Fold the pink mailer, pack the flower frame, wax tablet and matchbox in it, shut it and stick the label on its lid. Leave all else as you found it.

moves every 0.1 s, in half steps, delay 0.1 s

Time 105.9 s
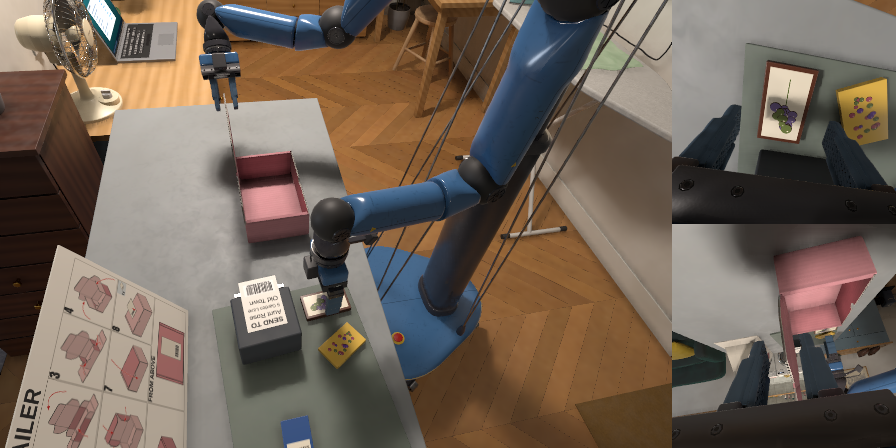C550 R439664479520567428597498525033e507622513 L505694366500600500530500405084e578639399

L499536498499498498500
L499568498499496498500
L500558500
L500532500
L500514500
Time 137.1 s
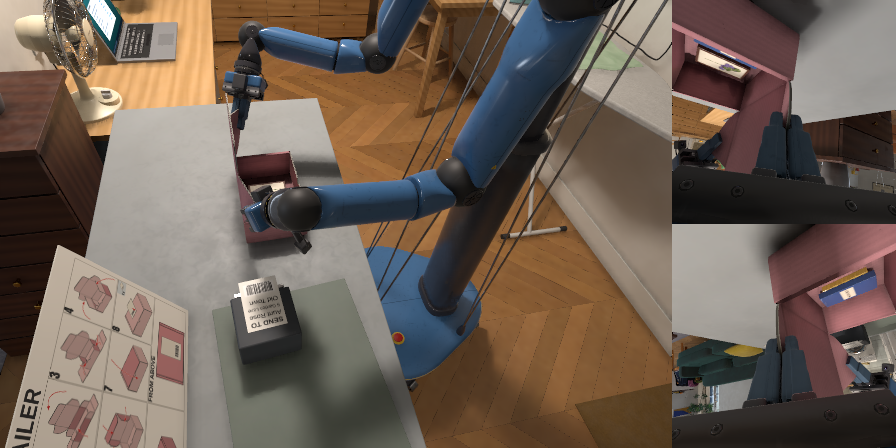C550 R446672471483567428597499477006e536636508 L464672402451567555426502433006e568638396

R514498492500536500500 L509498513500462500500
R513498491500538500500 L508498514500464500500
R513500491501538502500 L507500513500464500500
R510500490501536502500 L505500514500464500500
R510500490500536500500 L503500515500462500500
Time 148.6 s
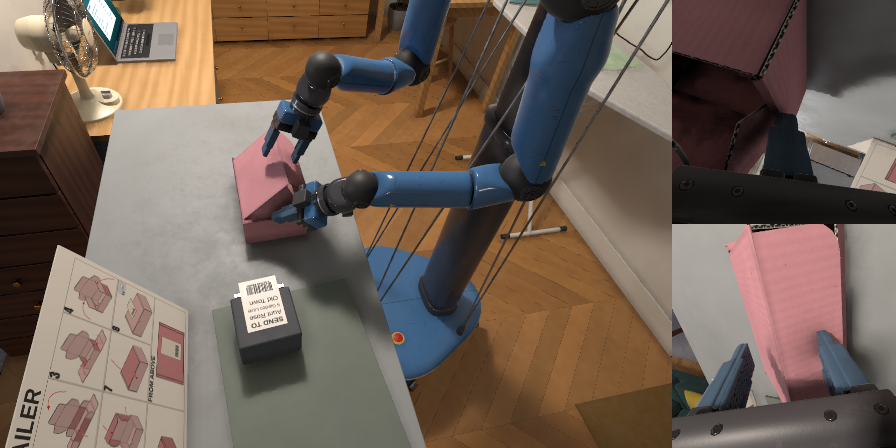C550 R475670443460591489588542523065e554639502 L475688411423561515499523403000e599637401

R483538497
R483532497
R486526498
R490516497
hold
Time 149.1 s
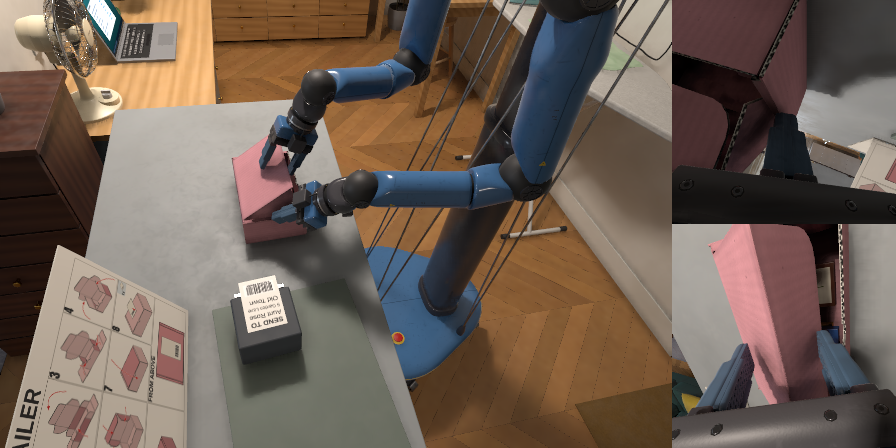C550 R473679443459591489588542523065e555639502 L475688411423561515499523403000e599637401

hold
R497514500
R500528500
R503530500
R506530501500500500497
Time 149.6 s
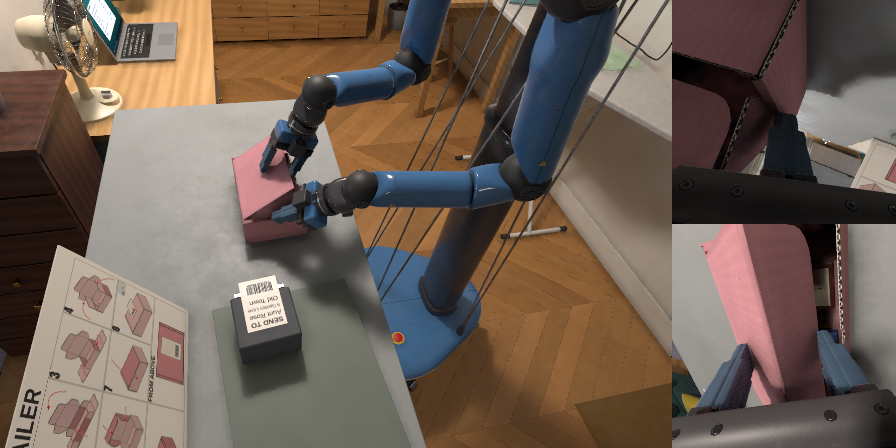C550 R473682443459590489587543523066e555639503 L475688411423561515499523403000e599637401

R507518503500500497508
R512504503501500494500
R534494510504500485500
R552490514507500475500
R541504509506500481500
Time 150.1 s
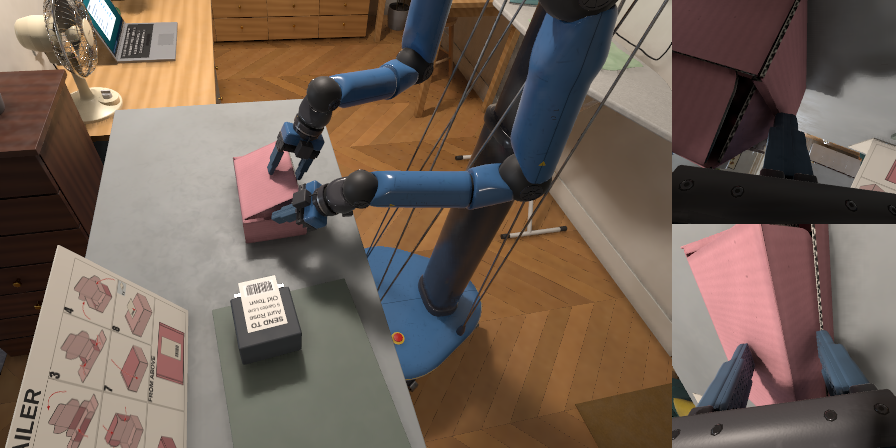C550 R479683444464593490590537524065e557639504 L475688411423562516499523403000e599637401

R521524505 L502512499
R512534503 L502500499
R507534503500500497500 L505484496
R506532501 L517468483
R503526500 L530462470
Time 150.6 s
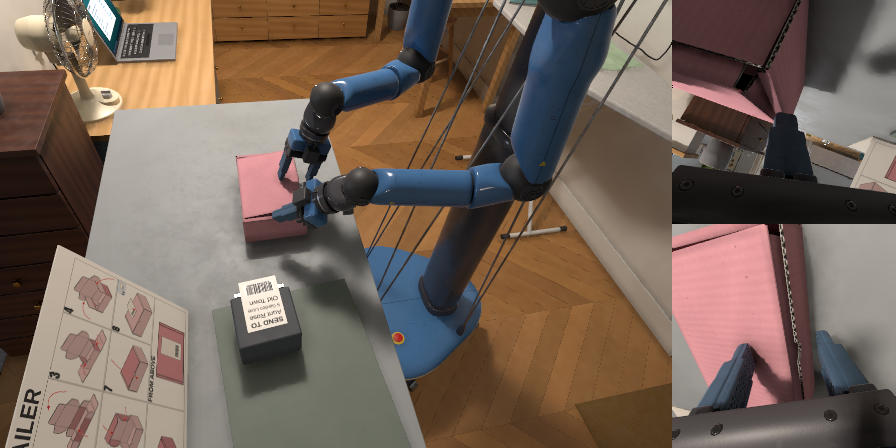C550 R484690445470595492592531524064e559639506 L476685410424563515499523403000e600637401

R503518500 L524476478
hold
R500492500
R500472500
R499452498 L500500500
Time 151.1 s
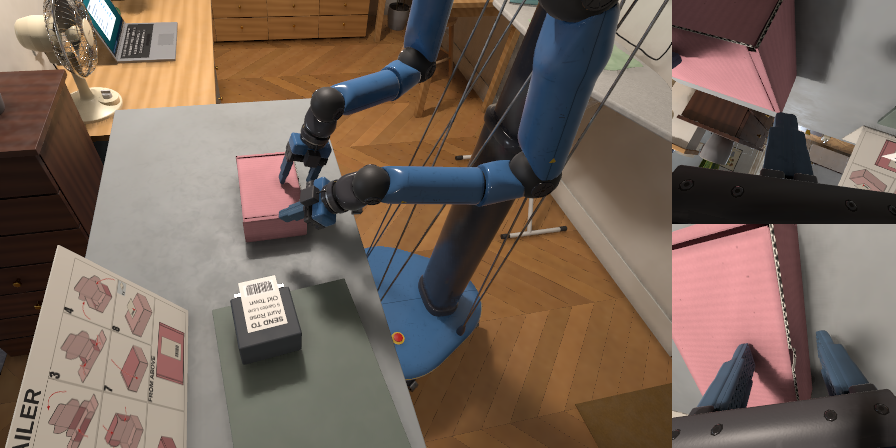C550 R484691446470595492592531524064e559639506 L480681406424563515499523403000e604636403

R500442500
R500462500
R500488500
hold
hold
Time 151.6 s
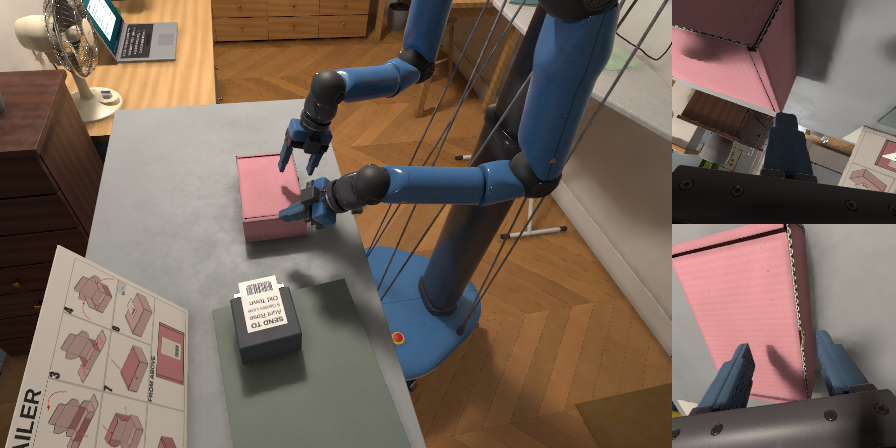C550 R484682445470595492592531524064e558639505 L480681406424563515499523403000e604636403

R481496514496526495491 L499466488482500499510
R462492530493550490482 L498434474459498498508
R457492536493558487500 L498442467446498497500
R457492536495560489475 L497464462440498496500
R456492535495560489500 L496480461438496496500
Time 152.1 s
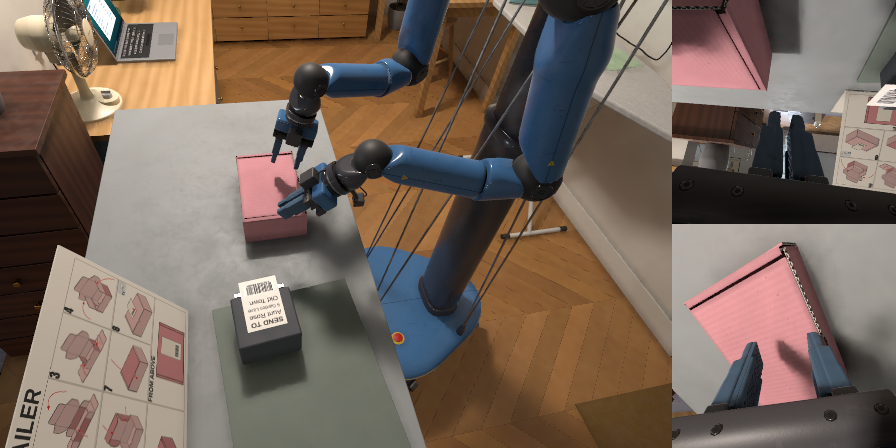C550 R477680452475597498596524488040e554639502 L480670400425566494500491400007e604636401

R457494533495558489491 L497490462438496496506
R459496532493558490500 L497496462439498497500
R459498532493558490491 L499500461439498497509
R457500533495558489500 L500506463438496496500
R457504533495558489491 L499510464438496496504
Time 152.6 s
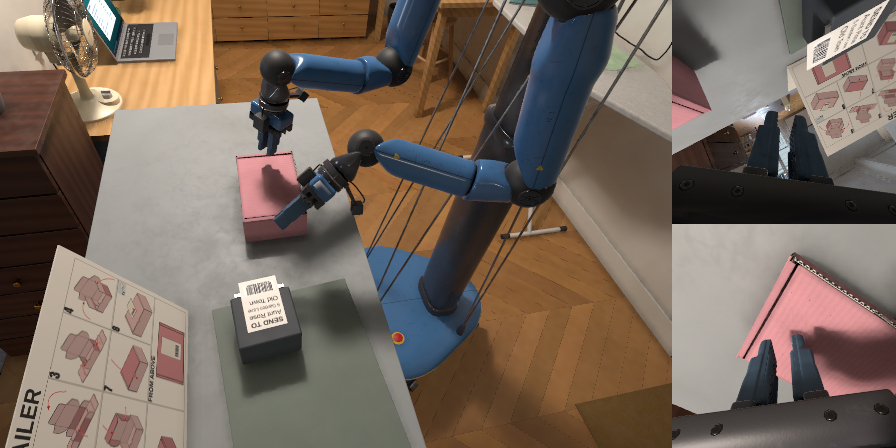C550 R465679461486599503576512436019e543637497 L479669390428553455501437423015e600637397

R459506532495560489500 L499516464438498496500
R459506532493560490491 L500524466438498496503
R458504531493558490500 L499532468439496497500
R461504528493554490500 L499540468440496496500
R477502516495532494500 L500556476450498496500
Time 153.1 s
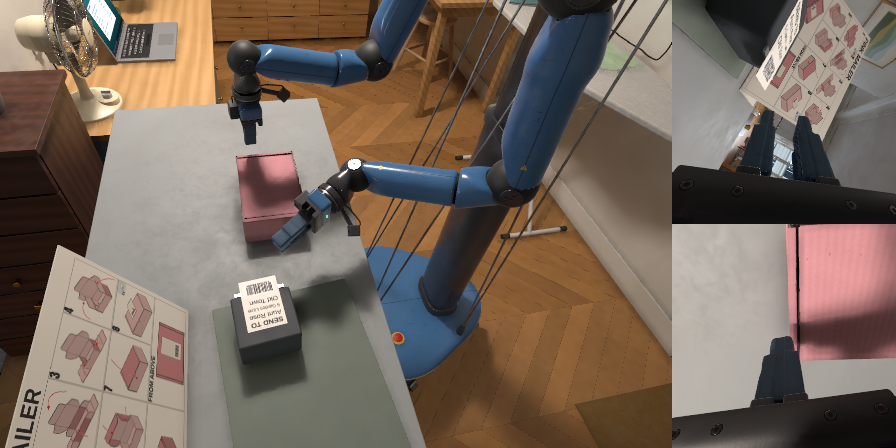C550 R453681470498600501530501405000e530633496 L479676380431521430499404472022e593638398

R494500505499510498500 L500570480460500497500
R500500500 L501554487474500499500
L502522496490500500503
hold
hold
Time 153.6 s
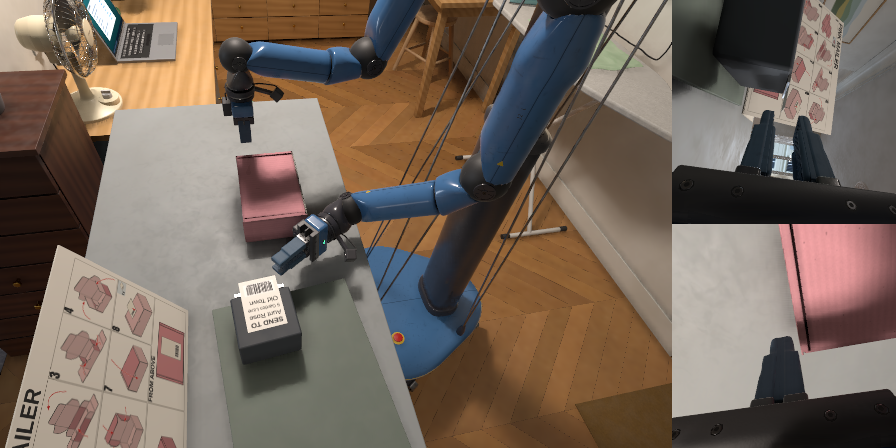C550 R451681471500600500521500402000e526632496 L479688377432503427498400498024e581639401

hold
hold
L495502494
L471504467
L449504443
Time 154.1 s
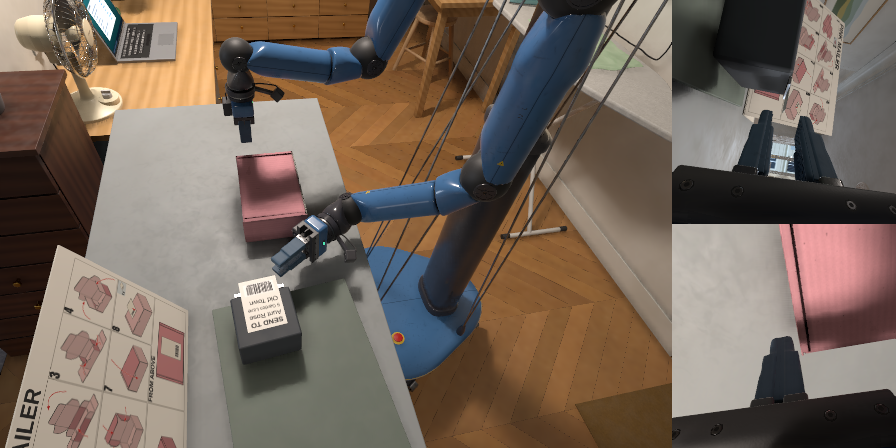C550 R451681471500600500521500402000e526632496 L478688375432503427498400497025e581639401

L462500458
L487500485
hold
L501498502500500500475
hold
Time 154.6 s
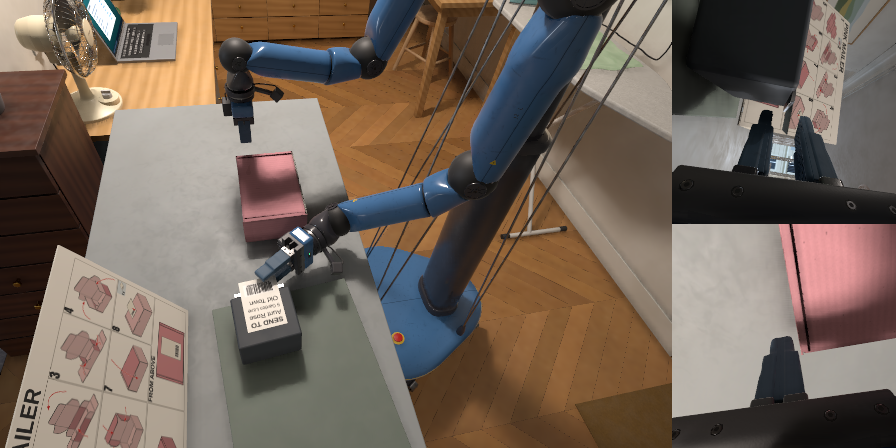C550 R451681471500600500521500402000e526632496 L471688368432503427498400497025e575639402

hold
L500500500
hold
hold
hold
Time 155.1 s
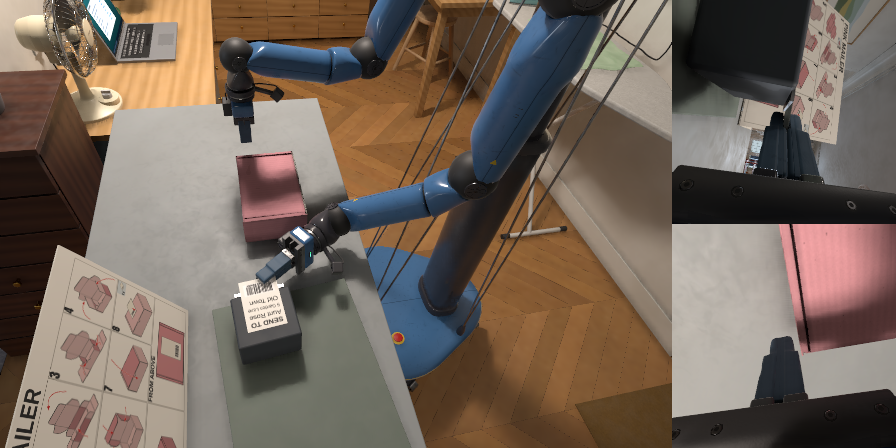C550 R451681471500600500521500402000e526632496 L471688368432503427498400497005e575639402

hold
hold
hold
L499498506
L498494511
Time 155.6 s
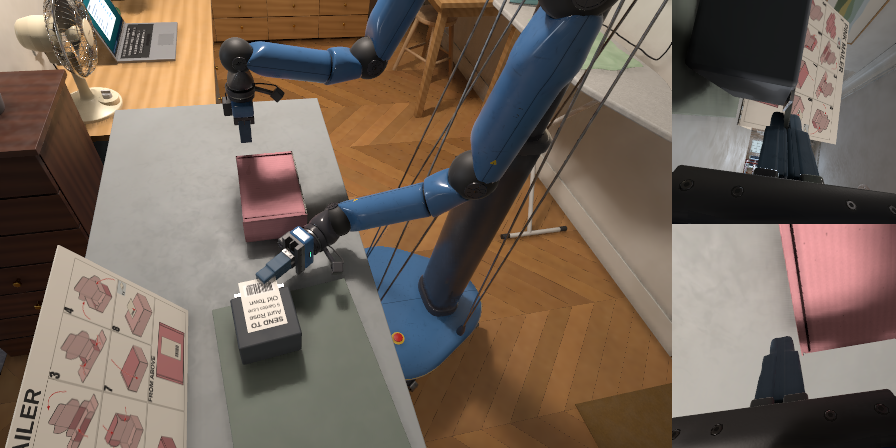C550 R451681471500600500521500402000e526632496 L471688368432503427498400497005e575639402

L494486519
L494476526
L494464526
L495454521
L495444511
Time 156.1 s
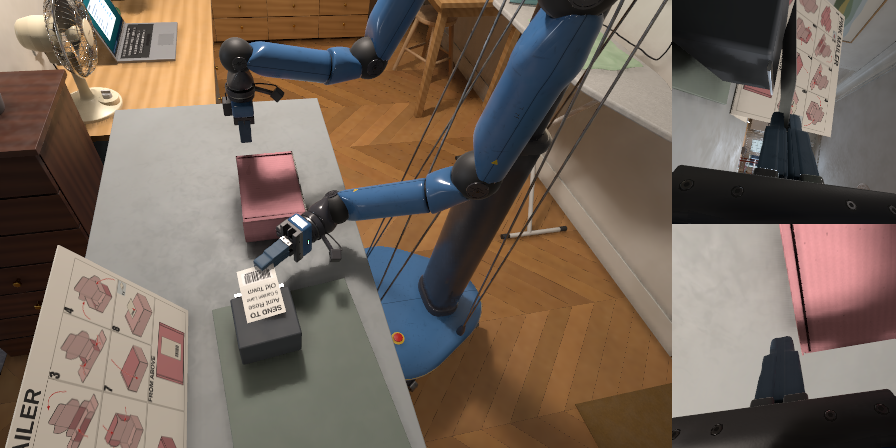C550 R451681471500600500521500402000e526632496 L470682373432504427497400497005e577639402

L498442504
L500462500
L500486500
hold
hold
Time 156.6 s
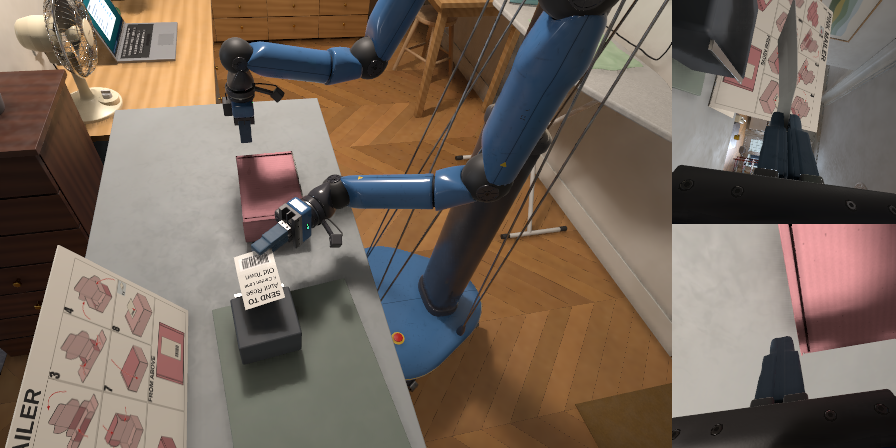C550 R451681471500600500521500402000e526632496 L469672374432504427498400497005e581639401

hold
L522482524502512499500
L544466547503526498500
L544468557503534498500
L531478559504536499500
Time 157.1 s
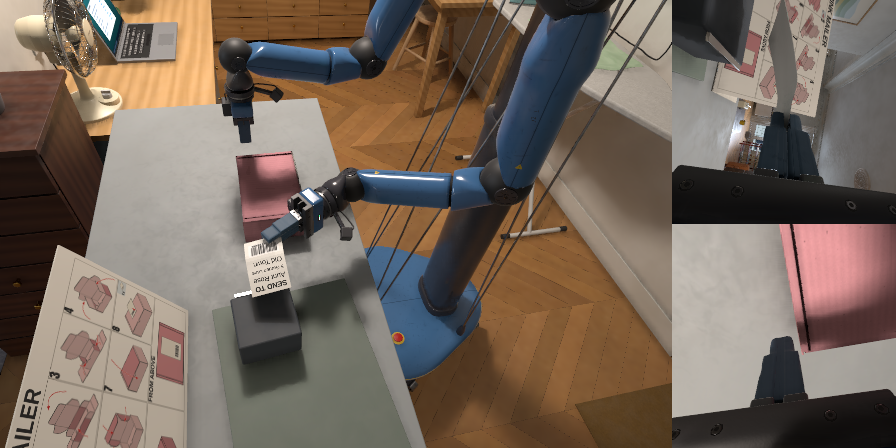C550 R451681471500600500521500402000e526632496 L475668381423506436495400496005e591638399

L521486559506536498500
L515490558505538496500
L511492559505538496500
L511494559506536498500
L512494558506536498500
